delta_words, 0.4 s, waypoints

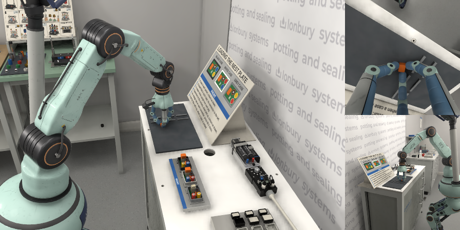R -44 820 1239, -1 100 0, -18 0 98, 17, tips 0 -17 146, 14 8 147, -14 8 146. Base. Camera 845, 0 53 85, 100 0 0

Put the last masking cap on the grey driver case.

R up 2 close 17t500504499i494496497m505497498 B500500500
